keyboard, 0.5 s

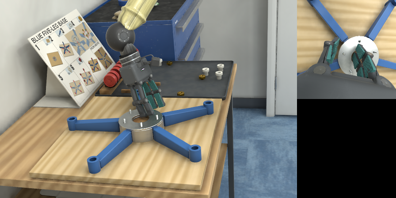R -49 572 1189, 30 93 -21, -54 -1 -84, 51. Base. Camera 657, -4 42 91, 99 10 0

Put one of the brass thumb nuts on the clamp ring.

> d21 r47 w41 i1 q5 j1
